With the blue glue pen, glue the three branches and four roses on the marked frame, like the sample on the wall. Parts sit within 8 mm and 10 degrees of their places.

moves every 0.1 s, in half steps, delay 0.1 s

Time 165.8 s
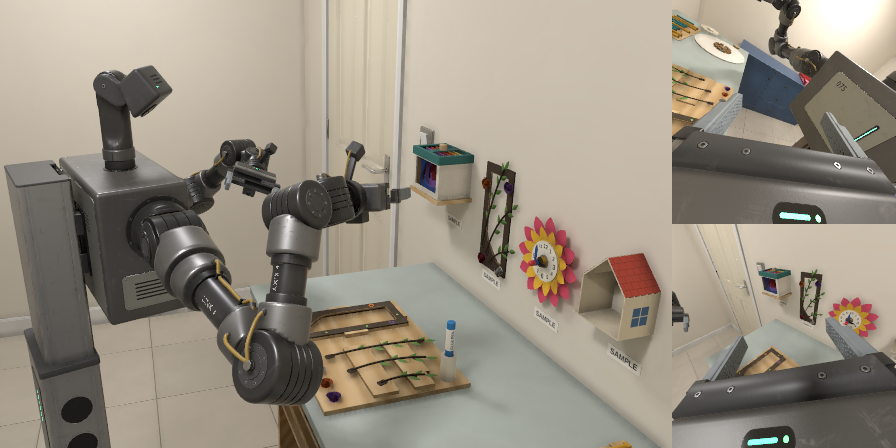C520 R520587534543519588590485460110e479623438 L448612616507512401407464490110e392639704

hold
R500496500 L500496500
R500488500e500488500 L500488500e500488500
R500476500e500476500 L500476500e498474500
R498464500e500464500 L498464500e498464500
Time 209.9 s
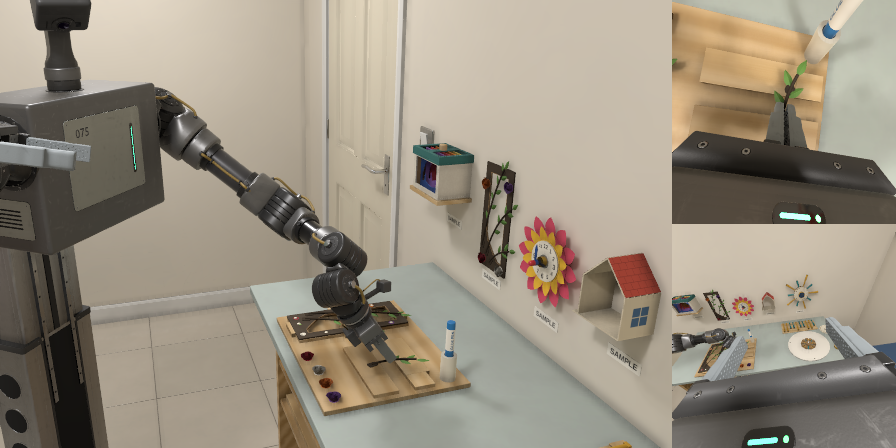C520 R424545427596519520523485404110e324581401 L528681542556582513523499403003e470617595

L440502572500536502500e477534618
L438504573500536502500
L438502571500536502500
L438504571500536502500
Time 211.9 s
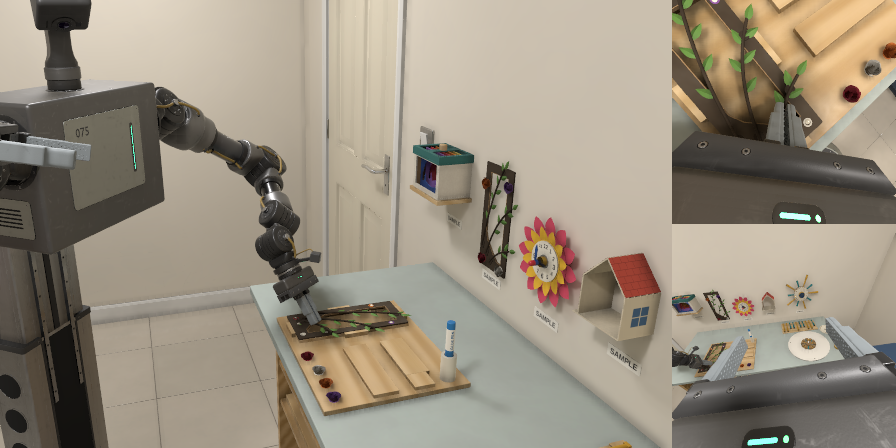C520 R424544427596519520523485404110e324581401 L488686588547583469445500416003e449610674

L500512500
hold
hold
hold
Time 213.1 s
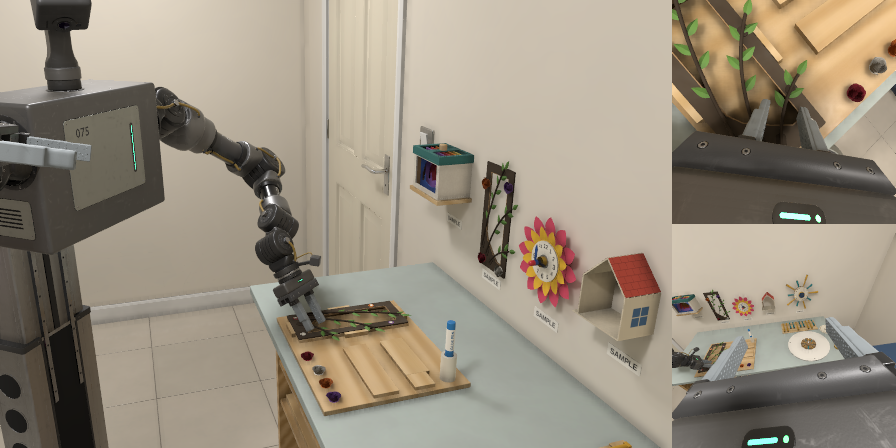C520 R424544427596519520523485404110e324581401 L488688588547582469445500416039e448611674

L501458494
L505460471500498500500
L510470445500496500500
L514484420500496500500
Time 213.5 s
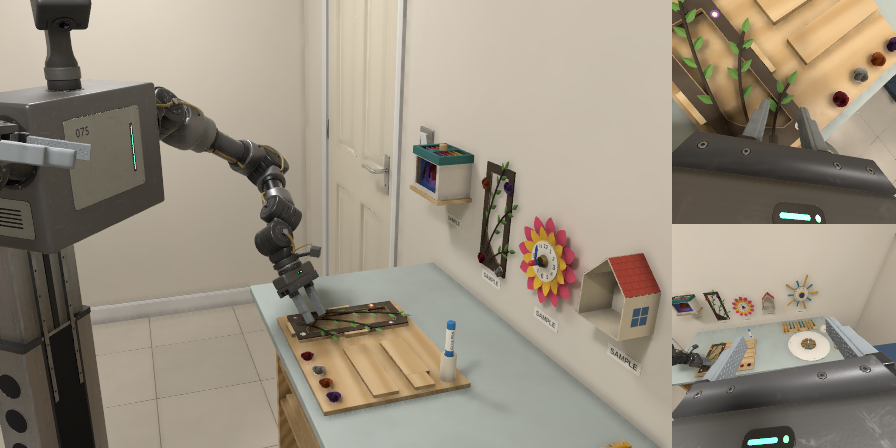C520 R424544428596519520523485404110e324581401 L489680583548582469446500416039e451609673

L515494408500494500500
L517500403500494500500
L516500401500494500500
L514500402500494500500
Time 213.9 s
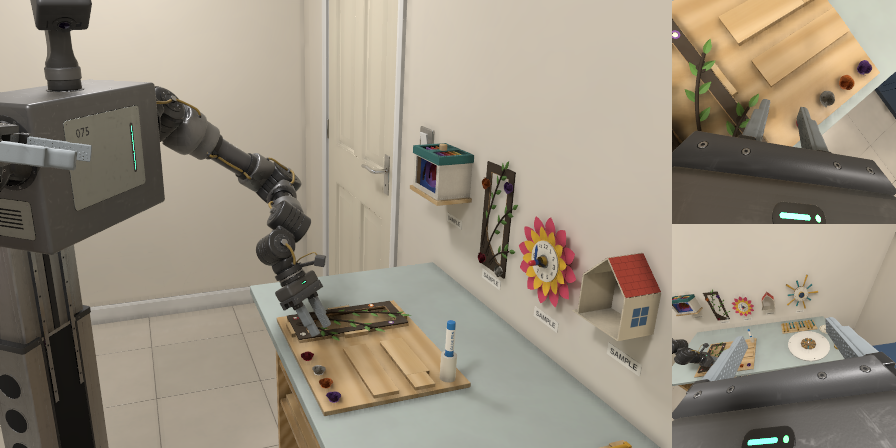C520 R424545427596519520523485404110e323581401 L492679563549582471449500414039e461617654

L515498404500494500500
L517498403500492500500
L515500404500492500500
L514500402500494500500
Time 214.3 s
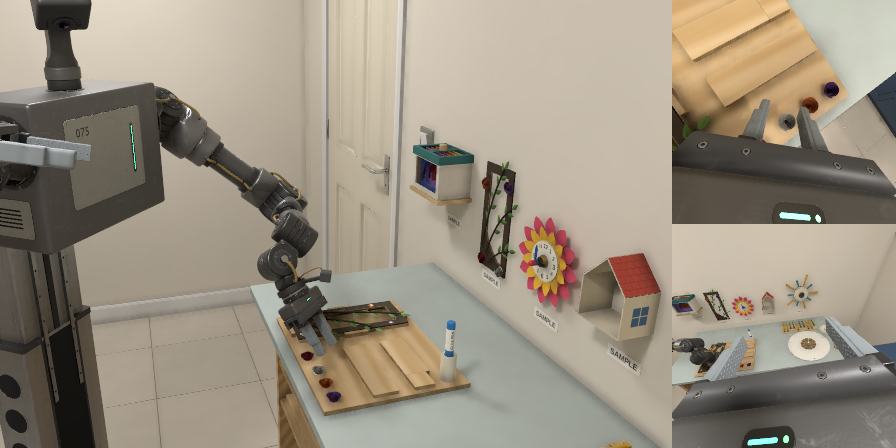C520 R424544427596519520523485404110e323581401 L496679542551582473454500411039e466623630

L515500406500494500500
L514504414500494498500
L511512429500496498500
L506522456
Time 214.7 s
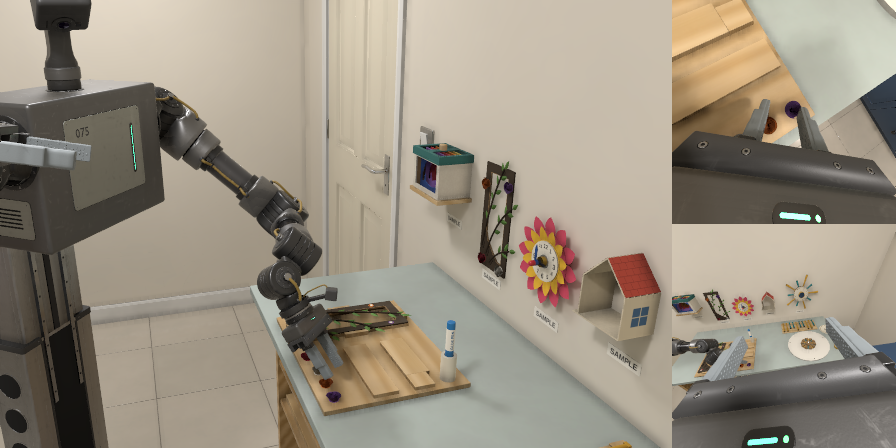C520 R424545427596519520523485404110e323581401 L499680522552582476458500409039e467623608

L503528485
L502518500
hold
hold
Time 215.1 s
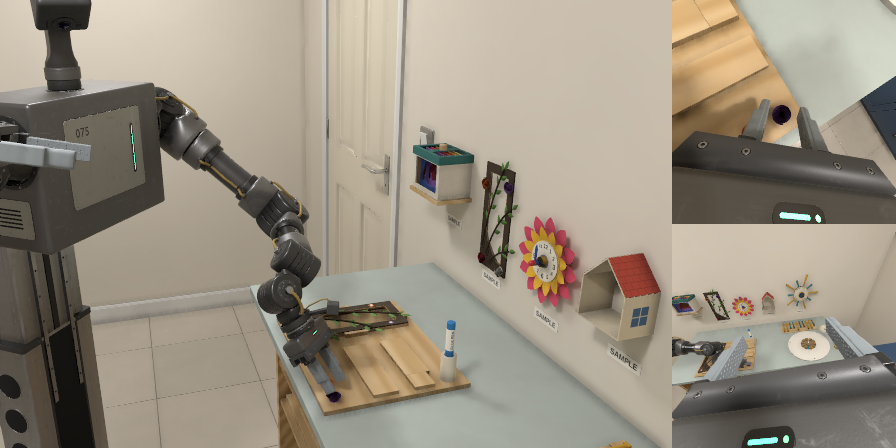C520 R424544427596519520523485404110e324581401 L500684518553582476458500409039e468622603

hold
L498514500
L498526500
L498528502
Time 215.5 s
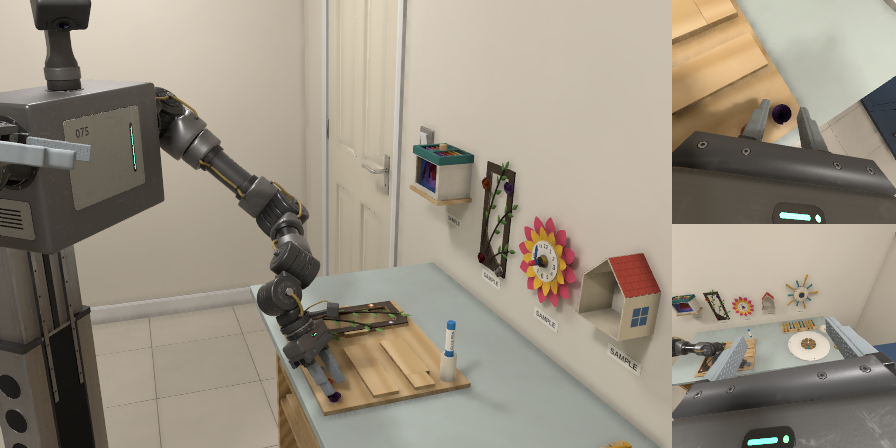C520 R424545427596519520523485404110e324581401 L500686518552582476458500409039e468622603

L498524500
L500514500
hold
hold
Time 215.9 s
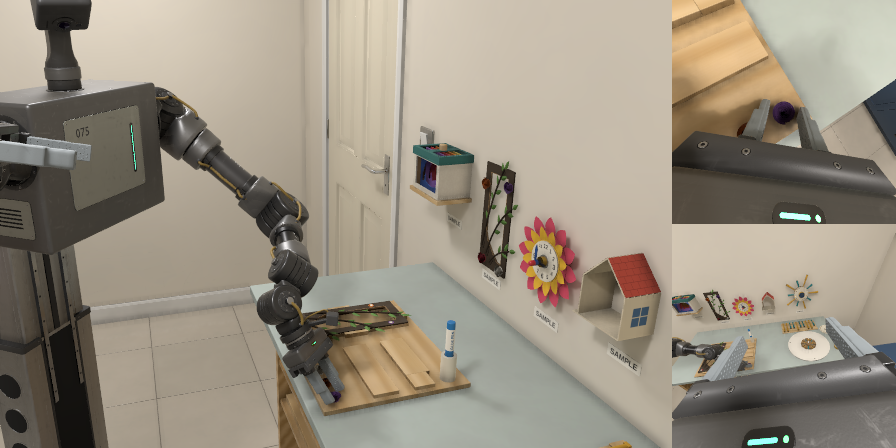C520 R424544427596519520523485404110e324581401 L500690518553582476458500409039e468622602

hold
L500500500500498502493
hold
L498500500500500500500
hold
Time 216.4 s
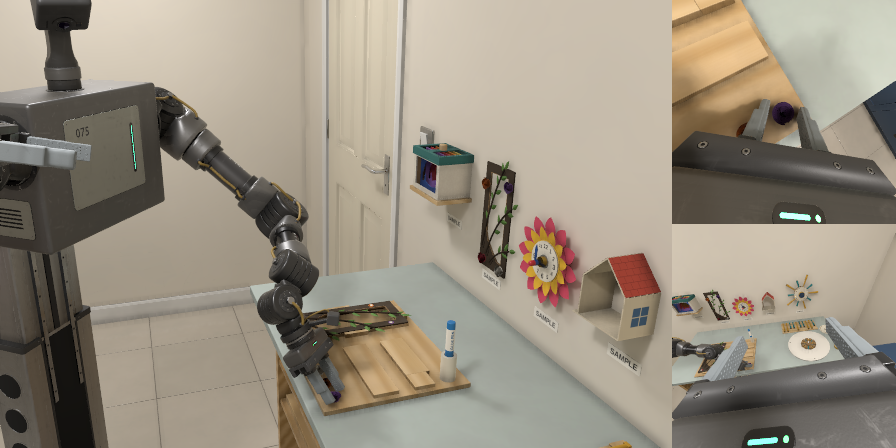C520 R424544427596519520523485404110e324581401 L500690518552582476459500409037e467622602

L500500502
hold
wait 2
L500500500500500500497
hold
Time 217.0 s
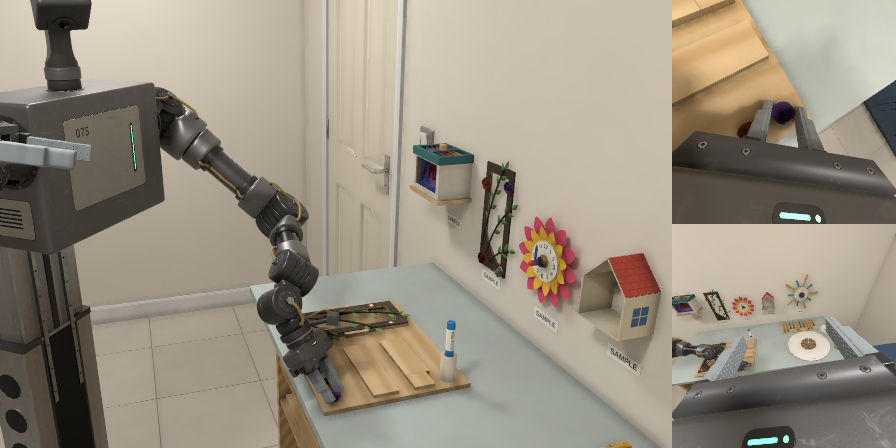C520 R424544427596519520523485404110e324581401 L500690518552582476459500409032e467622602

hold
hold
hold
hold
L500474500
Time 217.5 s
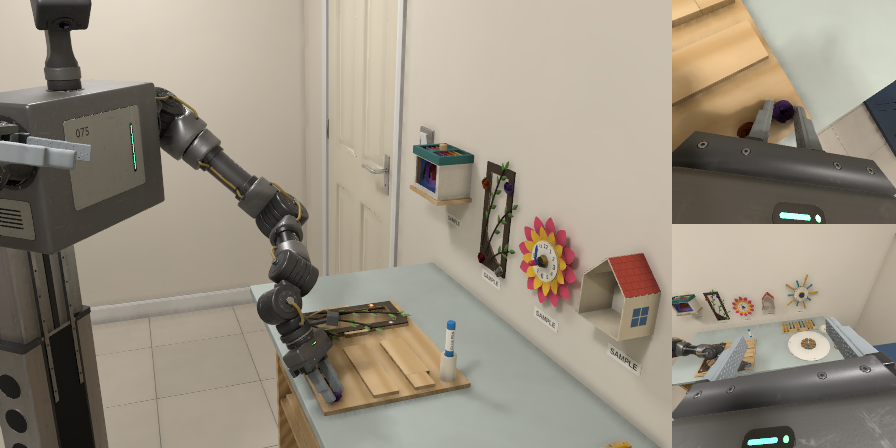C520 R424544427596519520523485404110e324581401 L500690518552582476459500409030e467622602

L501450504
L510450521500498500500
L520464541
L533480565500494500500
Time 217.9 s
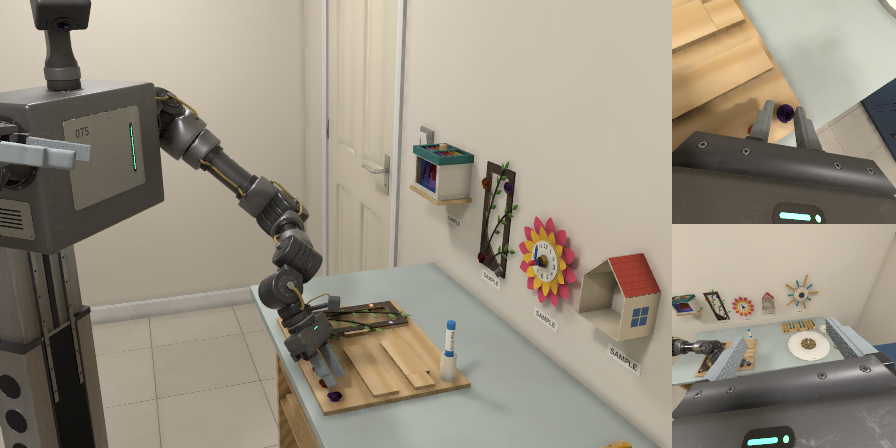C520 R424545427596519520523485404110e324581401 L501681521552582476460500409029e468622604

L543492588500492500500
L544500595500492500500
L544500595500494500500
L546500595500492500500
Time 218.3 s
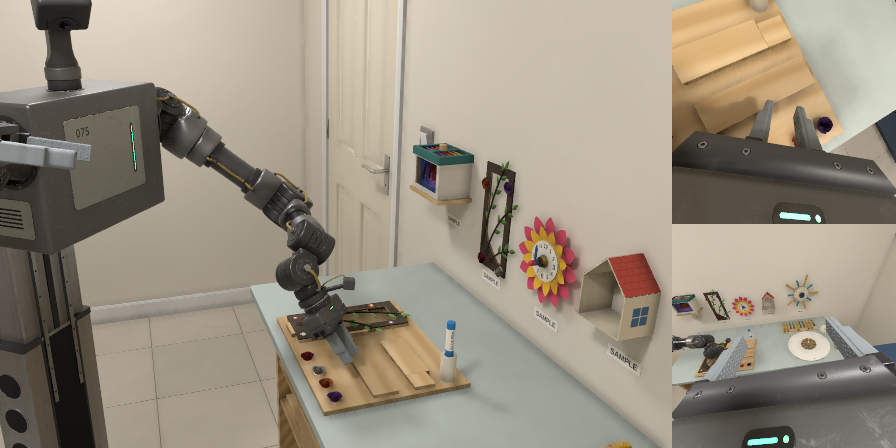C520 R424544427596519520523485404110e324581401 L510680540554582479464500407029e470620619

L546500595500492500500
L544500595500492500500
L545500597500494500500
L547500597500494500500
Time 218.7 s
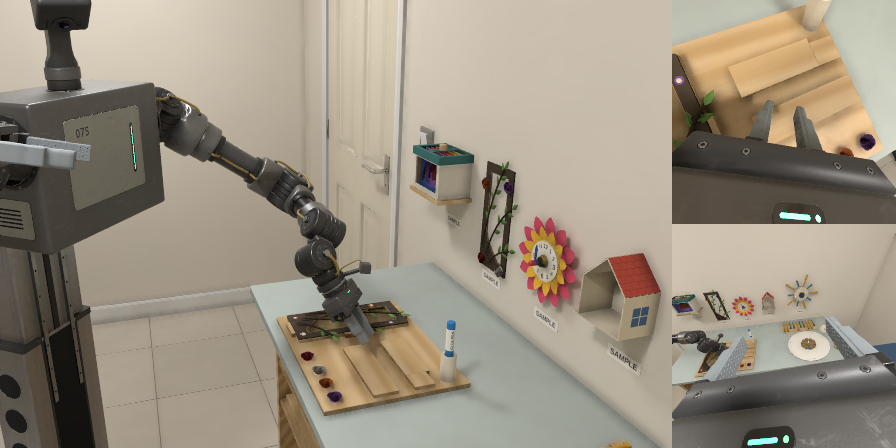C520 R424545427596519520523485404110e324581401 L520679561555582482470500405029e470615636

L546500595500492500500
L544500595500492500500
L544502594500492500500
L541504588500492500500
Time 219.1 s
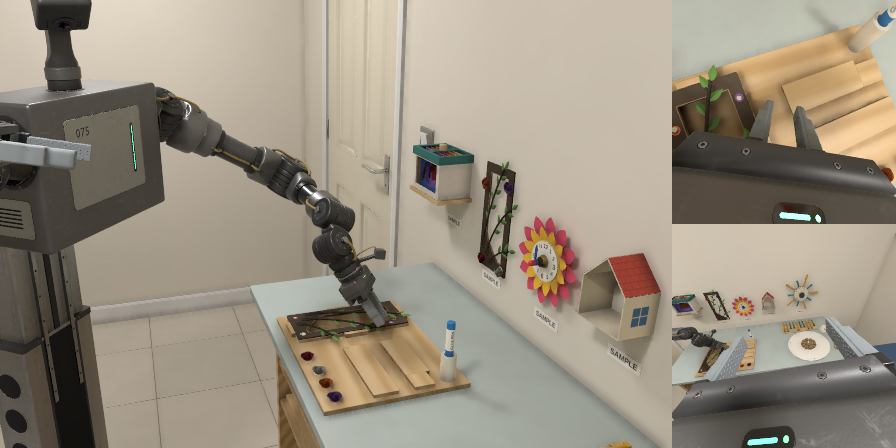C520 R424544427596519520523485404110e324581401 L528680579555582485474500403029e468610650

L534508575500494500500
L523518549
L510526521
L503520504
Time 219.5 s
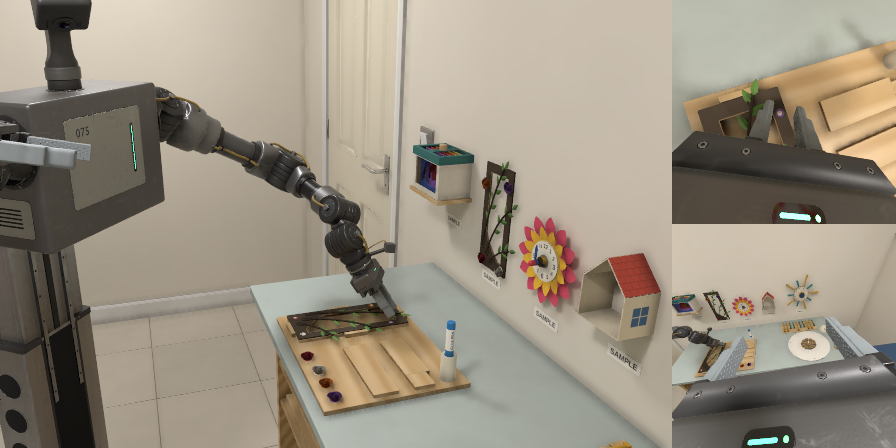C520 R424544428596519520523485404110e324581401 L536683595556582487478499402029e465607658

hold
hold
hold
L495480493502500500510
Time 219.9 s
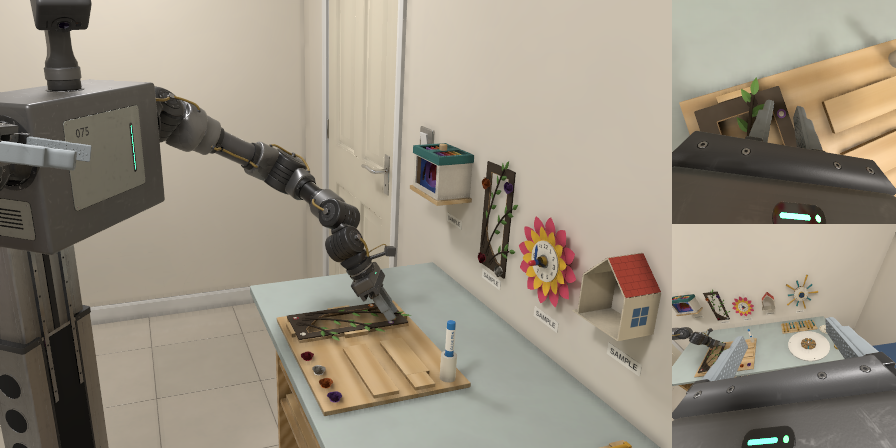C520 R424545427596519520523485404110e324581401 L536684595556582487478499402029e465608657

L488464480
L476470448500504500500
L462486418500506500500
L456496405500508500500
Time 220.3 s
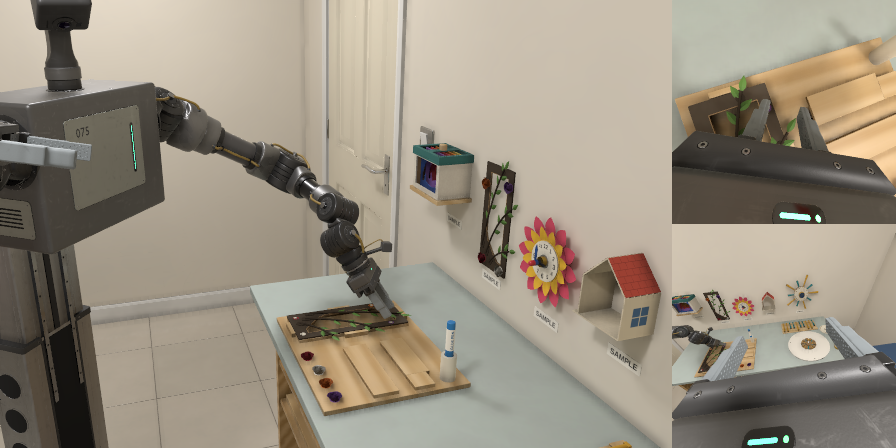C520 R424544428596519520523485404110e324581401 L532679587556582486476500403039e466607656

L455500401500508500500
L453502399500508500500
L453500401500508500500
L453500401500508500500
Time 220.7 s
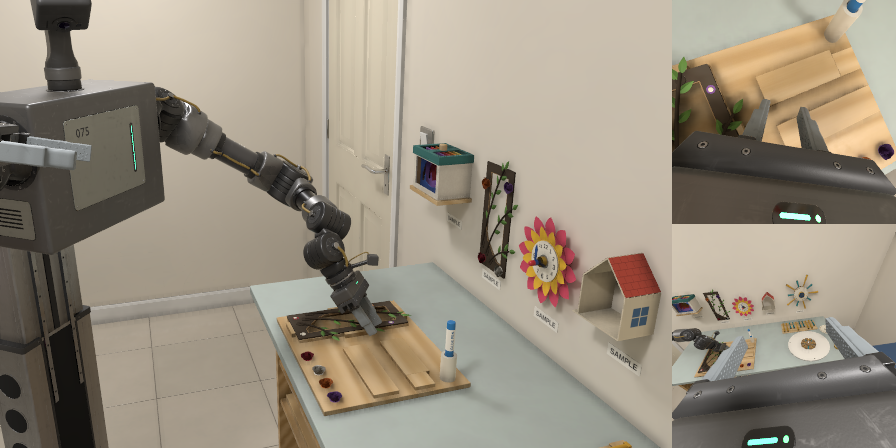C520 R424544427596519520523485404110e323581401 L522679566555582483471500404039e469613643

L453500401500508500500
L453500401500508500500
L453498401500508500500
L453500401500506500500
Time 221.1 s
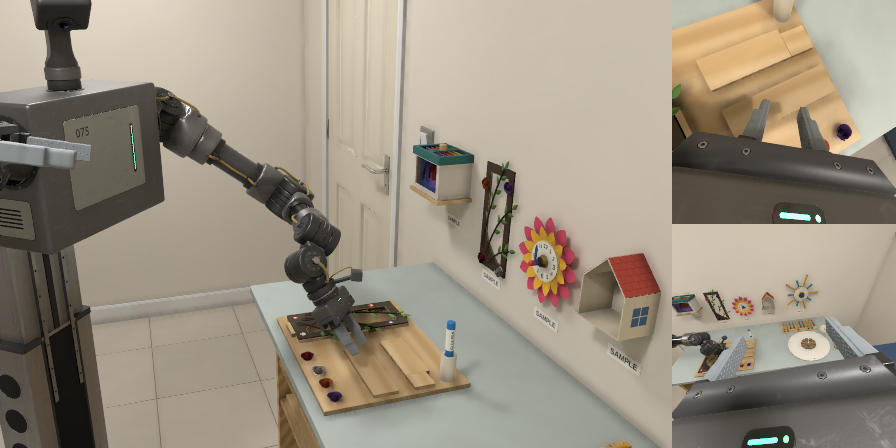C520 R424544427596519520523485404110e324581401 L512679544554582480465500406039e470618626

L453500401500506500500
L454504409500508500500
L460510418500508500500
L476520449
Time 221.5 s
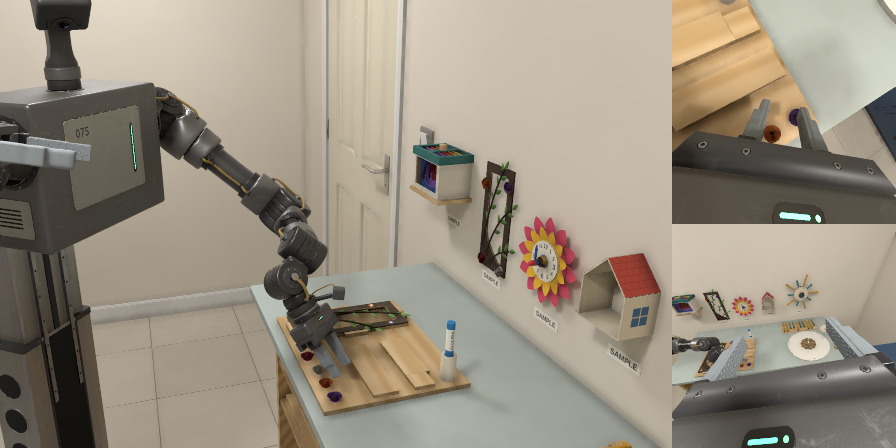C520 R424545427596519520523485404110e323581401 L502679523553582477460500408039e469621608

L490528479
L498522498
hold
hold
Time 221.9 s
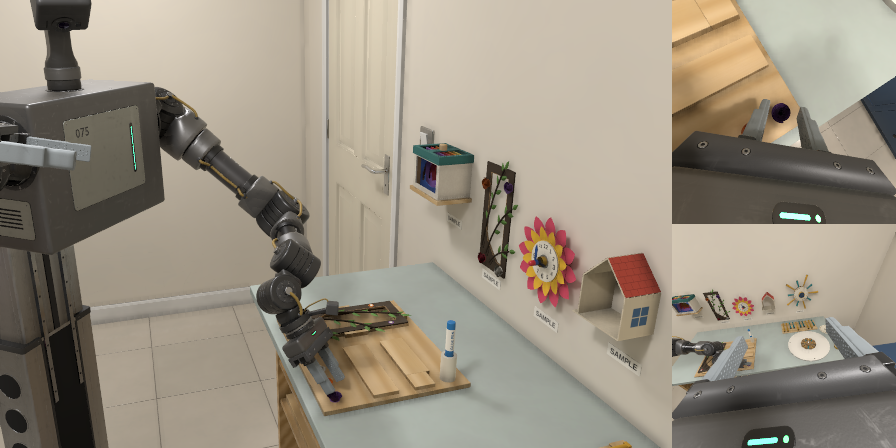C520 R424544427596519520523485404110e324581401 L500684518553582477459501409039e468622602

hold
L500512500
L502526500
L502528502
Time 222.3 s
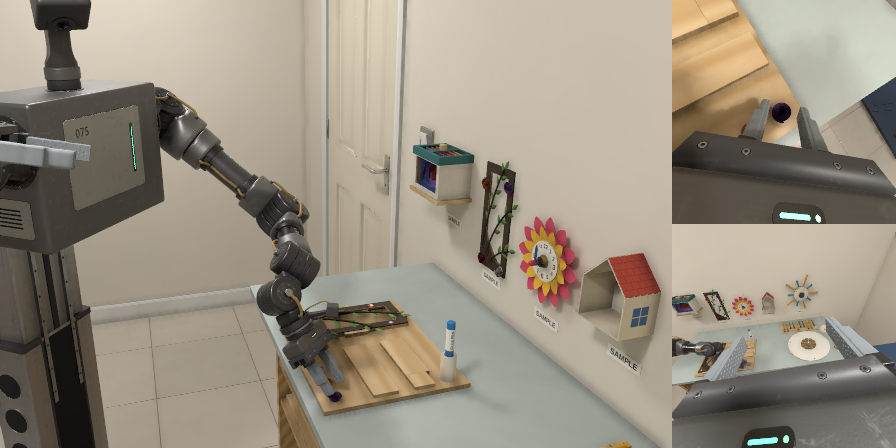C520 R424544427596519520523485404110e324581401 L500685518553582477459500409039e468621602

L502524502
L500514500
hold
hold
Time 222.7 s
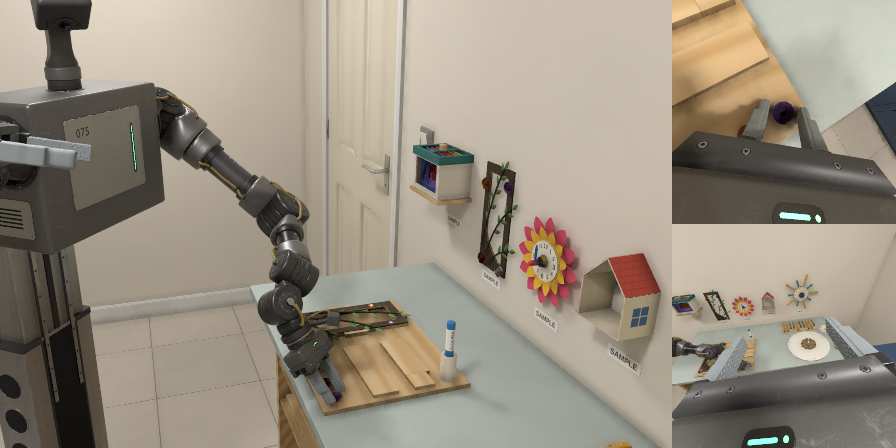C520 R424544427596519520523485404110e324581401 L500690518553582477459500409039e468621602

hold
L500500502500500502492
hold
hold
hold
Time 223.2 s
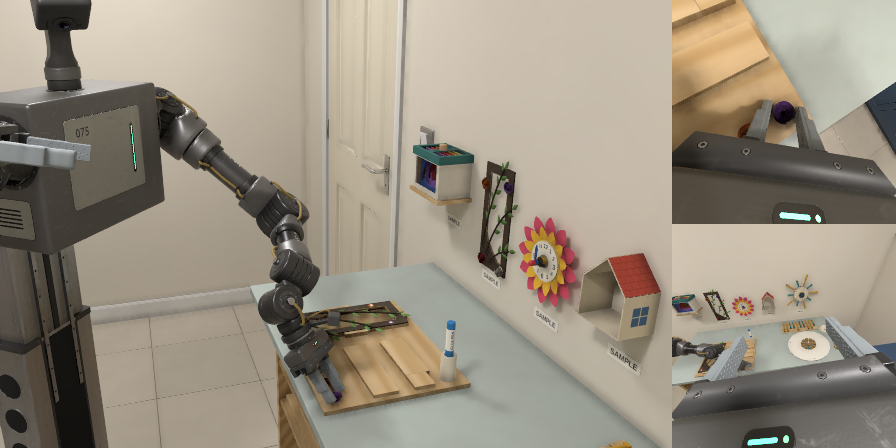C520 R424544427596519520523485404110e324581401 L500690518552582477459500409034e468622602

hold
hold
hold
L500500500500500500497
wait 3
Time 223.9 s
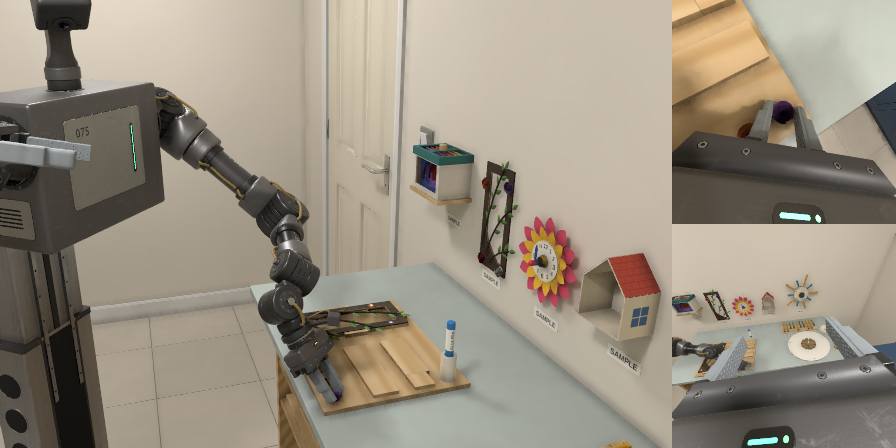C520 R424544427596519520523485404110e324581401 L500690518552582477459500409029e468622601

hold
L500474500
L503450504
L510450522
